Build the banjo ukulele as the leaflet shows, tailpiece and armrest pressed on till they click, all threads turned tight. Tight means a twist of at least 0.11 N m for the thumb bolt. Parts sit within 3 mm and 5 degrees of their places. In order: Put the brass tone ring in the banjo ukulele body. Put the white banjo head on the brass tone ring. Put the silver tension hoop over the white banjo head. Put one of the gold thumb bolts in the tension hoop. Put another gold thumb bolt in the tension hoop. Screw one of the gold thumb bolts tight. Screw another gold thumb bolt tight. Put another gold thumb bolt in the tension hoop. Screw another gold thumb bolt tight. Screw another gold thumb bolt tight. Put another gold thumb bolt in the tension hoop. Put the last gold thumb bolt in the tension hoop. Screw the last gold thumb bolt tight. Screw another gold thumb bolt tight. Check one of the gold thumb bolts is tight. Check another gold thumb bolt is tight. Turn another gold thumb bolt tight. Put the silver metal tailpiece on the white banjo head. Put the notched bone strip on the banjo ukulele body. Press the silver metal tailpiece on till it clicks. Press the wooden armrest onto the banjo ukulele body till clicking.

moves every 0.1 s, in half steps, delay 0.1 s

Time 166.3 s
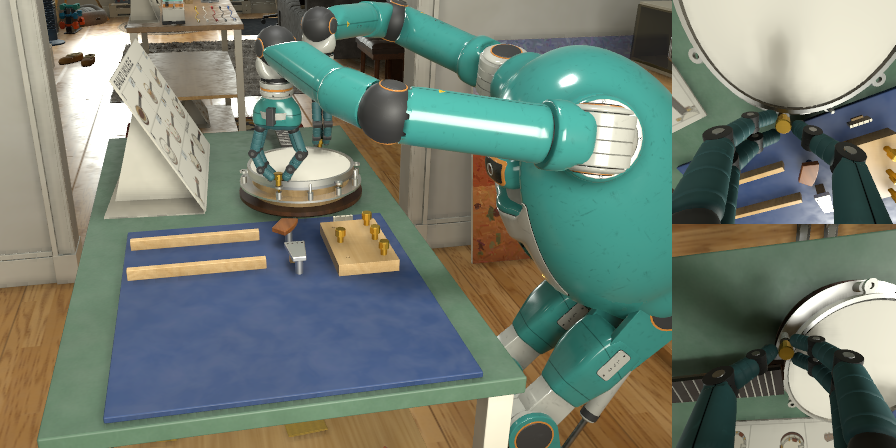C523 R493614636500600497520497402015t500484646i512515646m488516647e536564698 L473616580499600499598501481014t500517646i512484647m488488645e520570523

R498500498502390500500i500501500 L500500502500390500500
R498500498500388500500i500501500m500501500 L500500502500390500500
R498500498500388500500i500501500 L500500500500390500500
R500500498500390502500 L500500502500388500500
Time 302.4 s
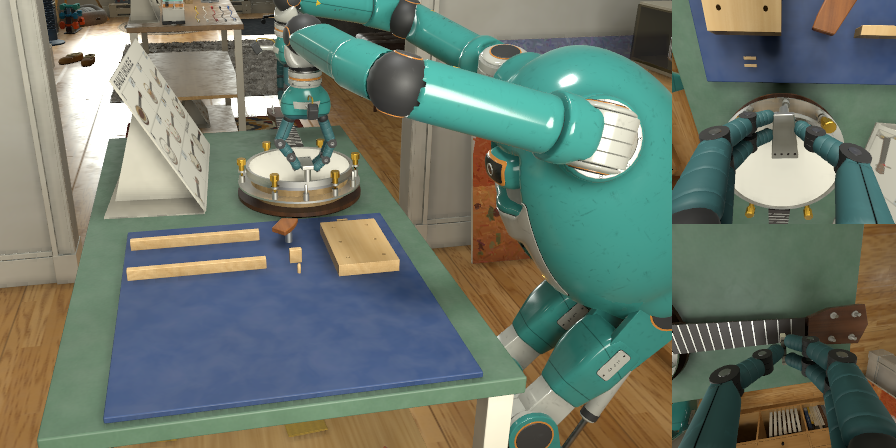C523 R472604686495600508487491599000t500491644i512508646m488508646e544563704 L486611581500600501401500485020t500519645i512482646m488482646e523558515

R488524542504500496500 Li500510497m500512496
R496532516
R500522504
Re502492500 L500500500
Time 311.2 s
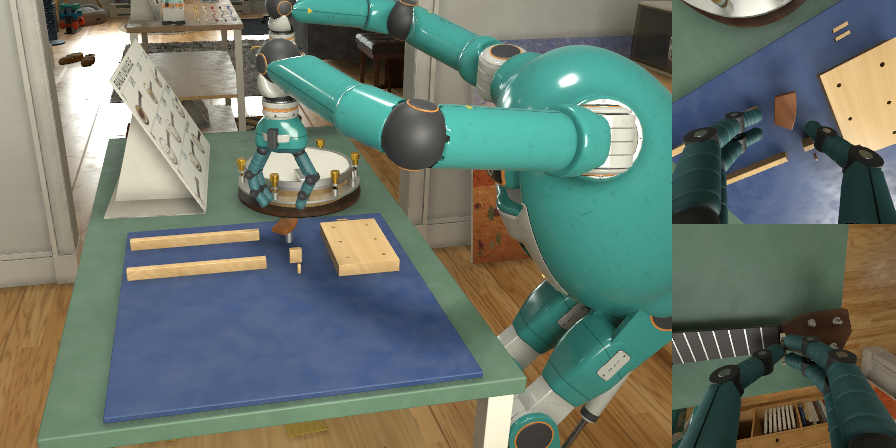C523 R470610694498599510487489599000t500491645i512509646m488508646e543564703 L477617546500600500594500466046t500532646i512468647m488468647e527569491

hold
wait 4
L502518500t500498500
L504534500t500490498i500507499m500507499
L504536500t500496500i500503500m500503500
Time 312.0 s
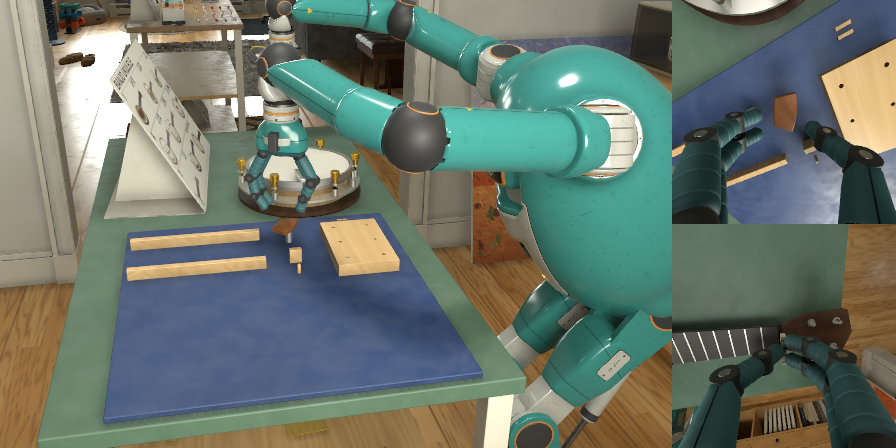C523 R470610694498599510487489599000t500491645i512509646m488508646e543564703 L478619546500600500594500467046t500532646i512468647m488468647e527571491

L502530500t500492498i500506499m500506499
L500526500t500502501i500501501m500501501
L500522500t500497500i500503500m500503500
L500514502t500497501i500509501m500509501
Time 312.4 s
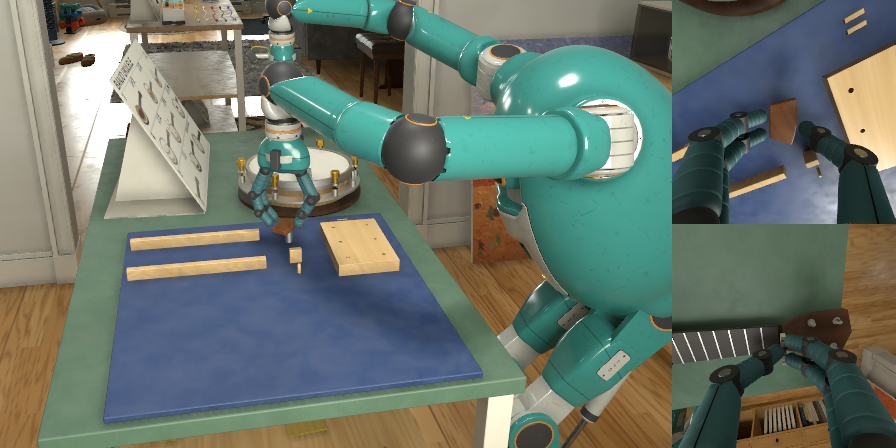C523 R470610694498599510487489599000t500491645i512509646m488508646e543564703 L478626546500600500594500467034t500525645i512474646m488474646e527574490

Li500505500m500505500
Lt500498500i500505500m500505500
Lt500488496i500508497m500508497
Lt500475489i500517493m500517493
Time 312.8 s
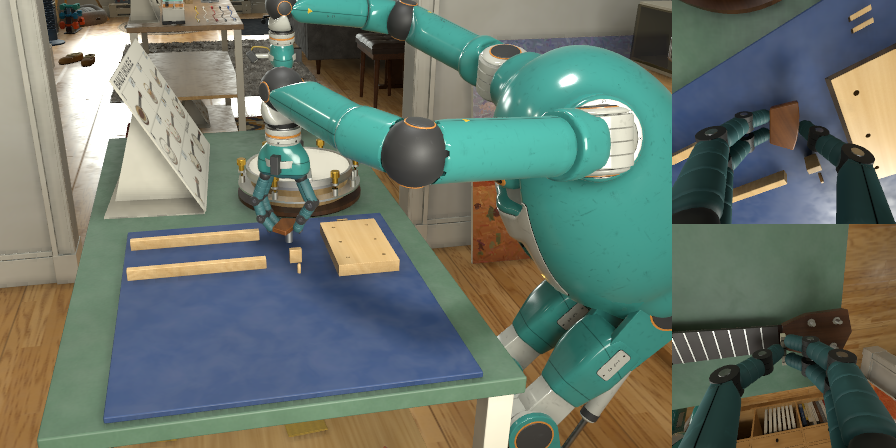C523 R470610694498599510487489599000t500491645i512509646m488508646e543564703 L478627546500600500594500467029t500524646i512477647m488477647e527575490

Lt500466482i500525489m500525489
Lt500468483
L500496500t500468484i500525490m500525490
L500482500
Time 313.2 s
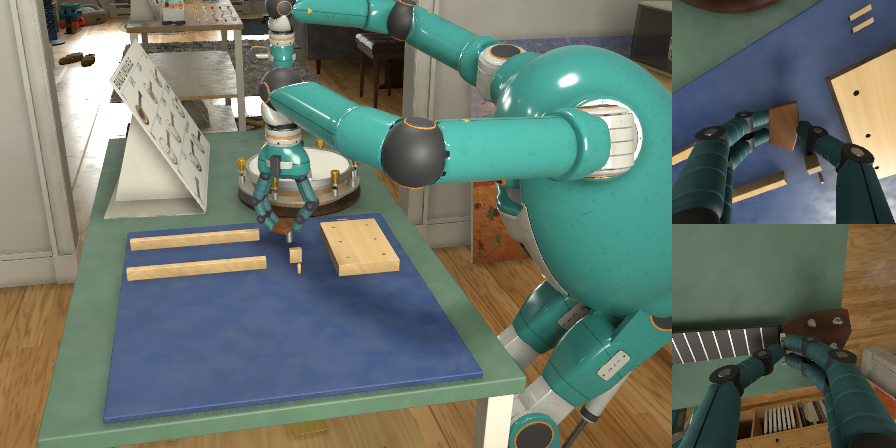C523 R470610694498599510487489599000t500491645i512509646m488508646e543564703 L478627546500600500594500467026t500521644i512478646m488478646e527575490

L500466500
L502458500
L502452500
L504436506
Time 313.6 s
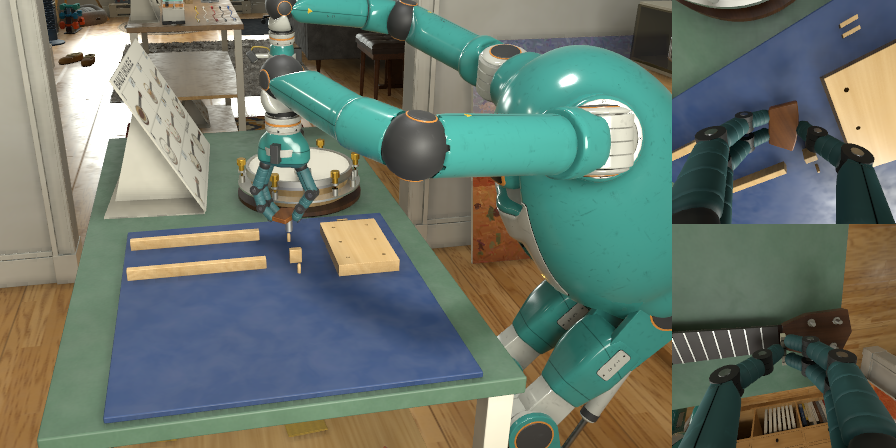C523 R470610694498599510487489599000t500491645i512509646m488508646e543564703 L478621546500600500594500467026t500521644i512478646m488478646e527572490

L512428518502500504500
L528446546504502510500
L546472572506502516500
L554490586508502516500
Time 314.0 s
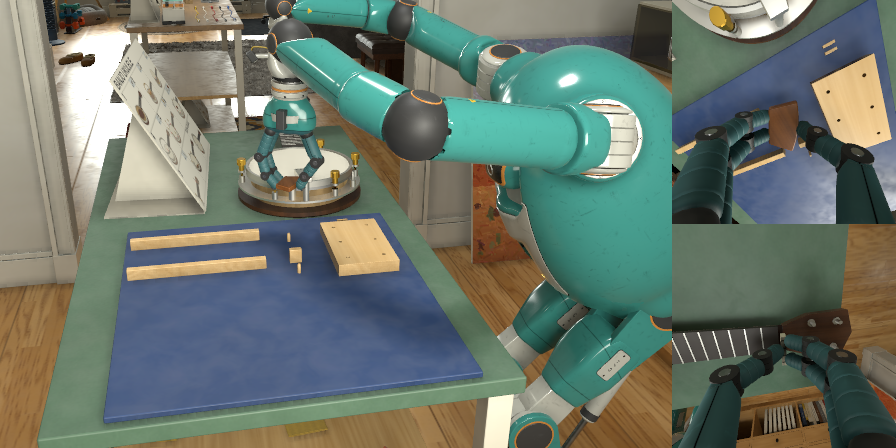C523 R470610694498599510487489599000t500491645i512509646m488508646e543564703 L481608551496600502594504466025t500521644i512478646m488478646e527566492

L552496588506502514500
L552498590
L552500590
L552502590498502492500e482488574
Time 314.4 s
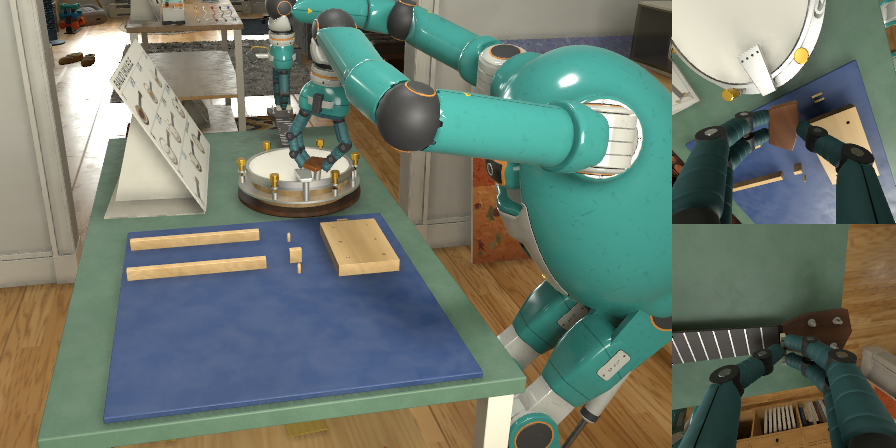C523 R470610694498599510487489599000t500491645i512509646m488508646e543564703 L494606573486599506593515465025t500521644i512478646m488478646e524564502

Re502496500 L550504588496502486500e486486584
L546506584494502484500
L542510574494502484500
L528516550496500490500
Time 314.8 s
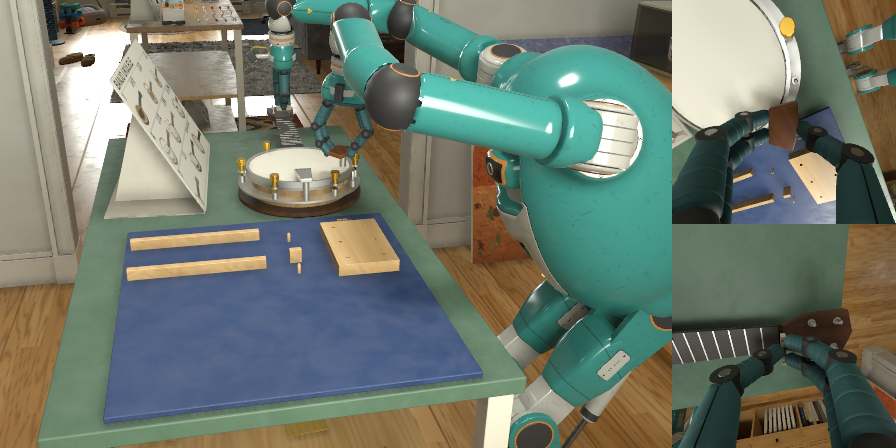C523 R470610694498599510487489599000t500491645i512509646m488508646e543563703 L504607590495600503593506464025t500521644i512478646m488478646e522562516

L514526524498500494500
L504518508
Rt500512495m500488495 L500506502
hold
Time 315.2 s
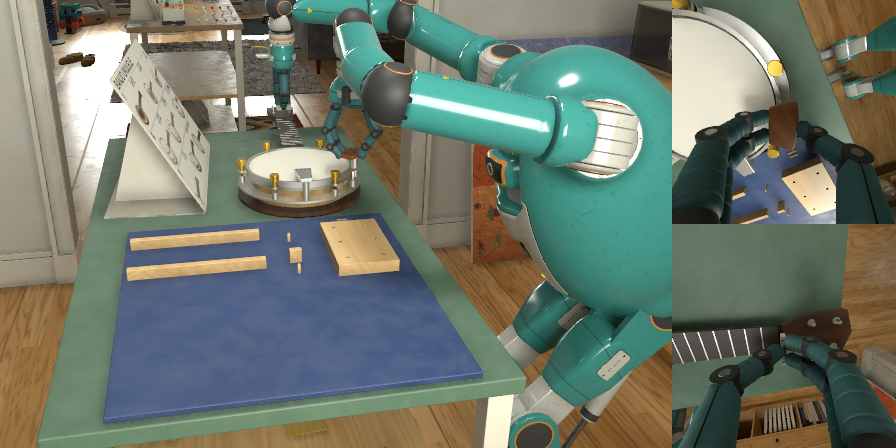C523 R470610694498599510487489599000t500491645i512509646m488508646e543563703 L508611597500600500593500464025t500521644i512478646m488478646e521564524

hold
hold
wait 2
L500502500
L498506502
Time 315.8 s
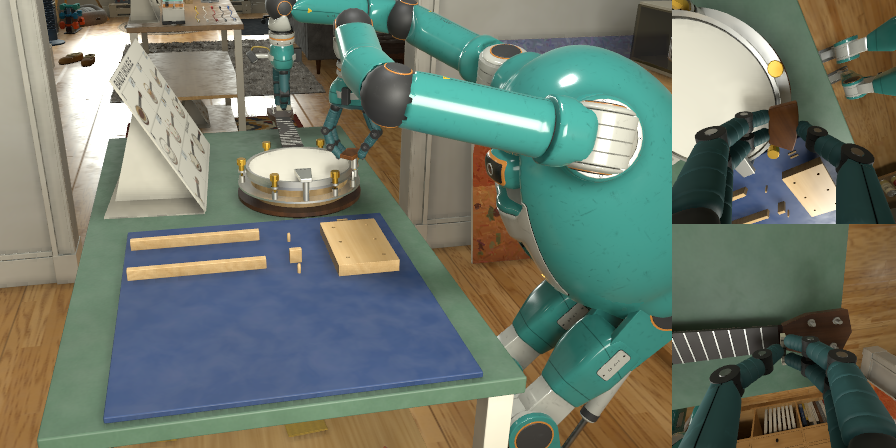C523 R470610694498599510487489599000t500491645i512508646m488508646e543563703 L508611597500600501593500464025t500521644i512478646m488478646e521564524

L498508502500502500500
L498508502
L498510502
L498510500
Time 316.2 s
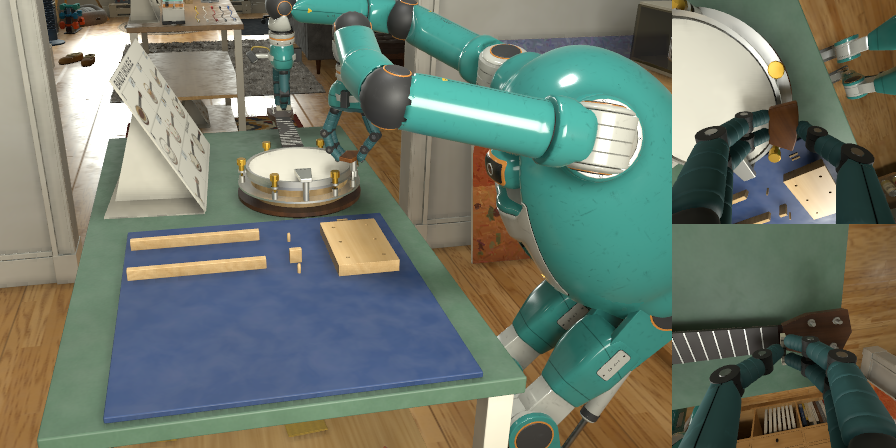C523 R470610694498599510487489599000t500491645i512508646m488508646e543563703 L508613597500600501593500463025t500521644i512478646m488478646e521565524

L500510500
L500510500
L500508500
L500508500
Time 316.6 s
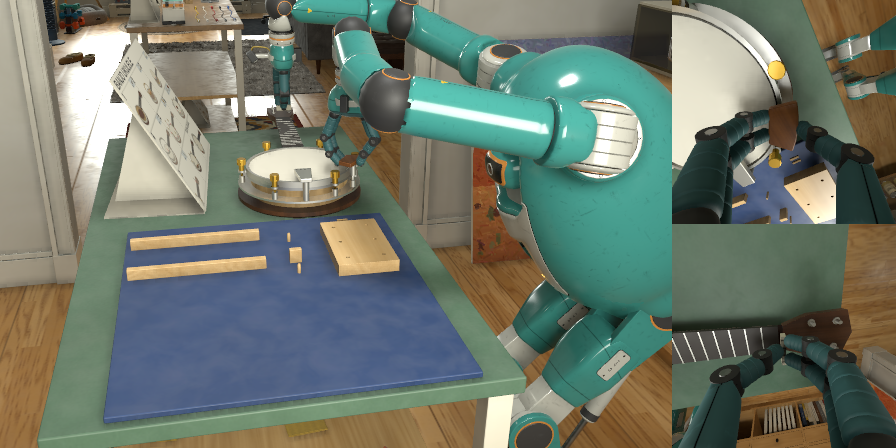C523 R470610694498599510487489599000t500491645i512508646m488508646e543563703 L508615598500600501593500463025t500521644i512478646m488478646e521566524

L500510500
L500510500
L500508500
Lt500469485i500526489m500526489
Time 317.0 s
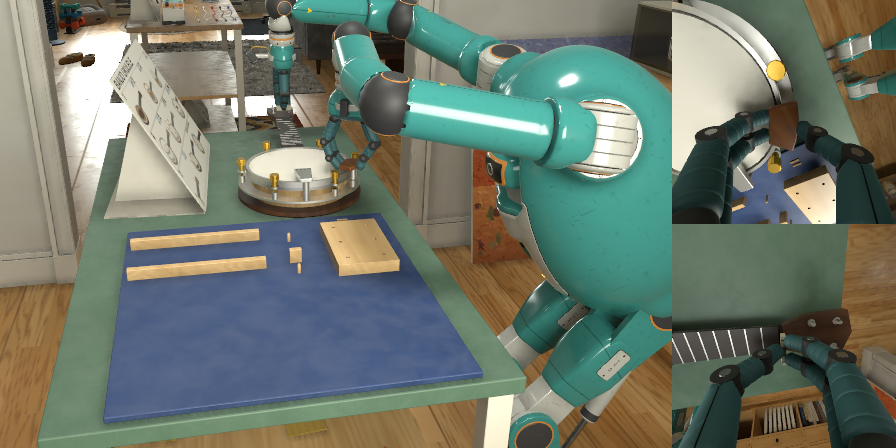C523 R470610694498599510487489599000t500491645i512508646m488508646e543563703 L508617598500600501593500463025t500521644i512478646m488478646e520567524

hold
hold
L500504500
L500510500
L500514500
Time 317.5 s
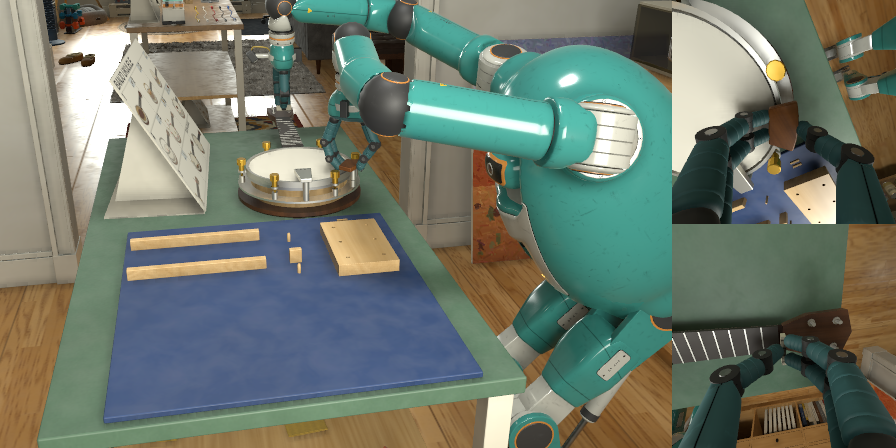C523 R470610694498599510487489599000t500491645i512508646m488508646e543563703 L508617598500600501593500463025t500521644i512478646m488479646e520568524

L500516500
L500522500
L500524500
hold
